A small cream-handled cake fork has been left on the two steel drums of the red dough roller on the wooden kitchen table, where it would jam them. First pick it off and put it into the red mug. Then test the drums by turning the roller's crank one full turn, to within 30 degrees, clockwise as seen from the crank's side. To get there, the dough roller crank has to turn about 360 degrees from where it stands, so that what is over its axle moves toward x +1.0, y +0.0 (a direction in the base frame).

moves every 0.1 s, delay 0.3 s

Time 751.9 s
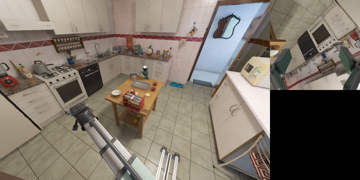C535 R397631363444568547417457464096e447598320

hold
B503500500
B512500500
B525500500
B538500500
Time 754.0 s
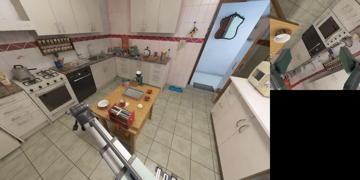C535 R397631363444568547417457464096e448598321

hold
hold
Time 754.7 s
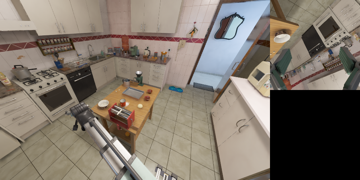C535 R398632364444568547417457464096e449599321

R547525527491519488500
R548525527492522487500
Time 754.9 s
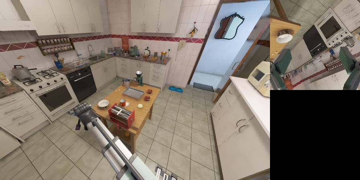C535 R404636368449571548414459469096e451601324

R548524528493523486460
R548525528495523486460
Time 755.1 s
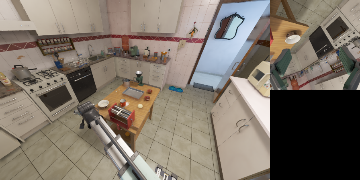C535 R410639371456575549410462477096e453602328

R547526528496523486460
R546528528497524486500
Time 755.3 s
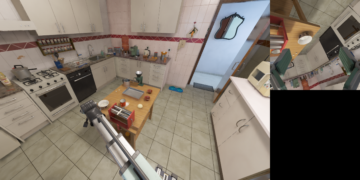C535 R418643376468581550406468491096e454603331

R545529529499524486464
R542531529501524486500
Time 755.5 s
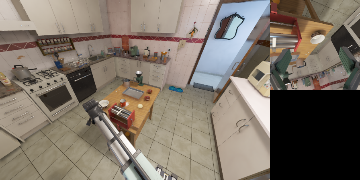C535 R426648381481584551403476504093e454605335

R540534529502523486500
R535537530503520488500
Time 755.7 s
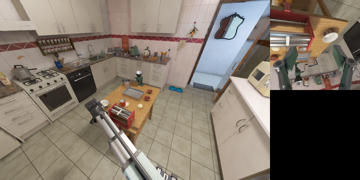C535 R434652386495586551403484518055e453608340

R530539529503516491500
R523535525502510494500
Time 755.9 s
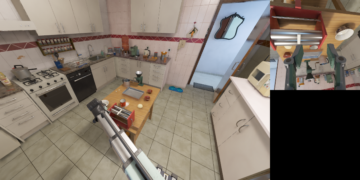C535 R441658391509586551405491531050e452614344

R517527519
R510516511
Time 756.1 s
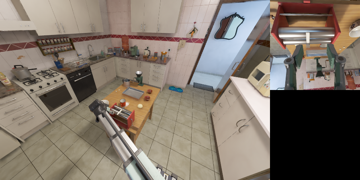C535 R448666397523583551410498544050e452620349

R504508505
hold
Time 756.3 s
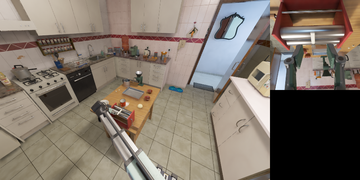C535 R452671401527582550412500548051e452625353

hold
hold
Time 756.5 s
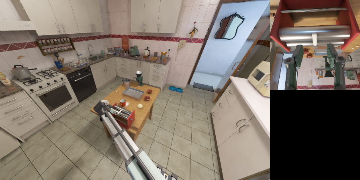C535 R453673402527582550412500548051e453627354

R502506503500500500486
R504513507
